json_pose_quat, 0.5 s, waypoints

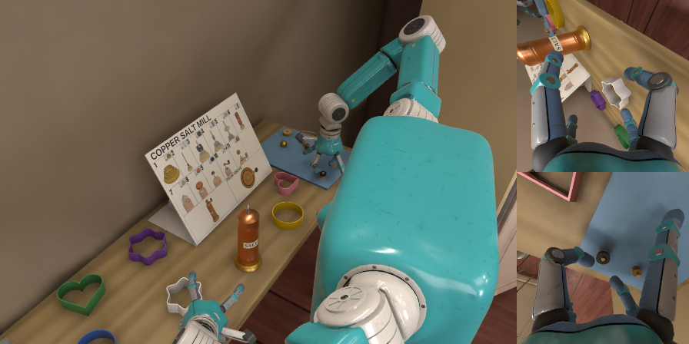R 242 -464 867, 0 0 -100, -51 -86 0, 33, tips 0 -24 111, 92 0 113, 0 23 111, -92 0 113. L 338 145 909, 28 -77 -58, -66 28 -69, 105, tips 0 46 122, 73 0 123, 0 -73 123, -51 0 123. Base. Camera 56 627 1697, 28 -74 -62, -93 -36 1
{"right": {"position": [0.242, -0.464, 0.867], "rotation": [0.000, -0.965, 0.262, 0.000], "gripper": 0.033, "thumb": [0.000, -0.024, 0.111], "index": [0.092, 0.000, 0.113], "middle": [0.000, 0.023, 0.111], "ring": [-0.092, 0.000, 0.113]}, "left": {"position": [0.338, 0.145, 0.909], "rotation": [0.046, 0.388, -0.799, 0.457], "gripper": 0.105, "thumb": [0.000, 0.046, 0.122], "index": [0.073, 0.000, 0.123], "middle": [0.000, -0.073, 0.123], "ring": [-0.051, 0.000, 0.123]}, "base": [0.000, 0.000, 0.000]}

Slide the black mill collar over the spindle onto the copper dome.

{"right": {"position": [0.246, -0.463, 0.843], "rotation": [-0.001, -0.967, 0.256, -0.001], "gripper": 0.018, "thumb": [0.000, -0.017, 0.111], "index": [0.096, 0.000, 0.108], "middle": [0.000, 0.014, 0.111], "ring": [-0.096, 0.000, 0.108]}, "left": {"position": [0.339, 0.145, 0.910], "rotation": [0.047, 0.387, -0.800, 0.456], "gripper": 0.107, "ring": [-0.052, 0.000, 0.123]}}
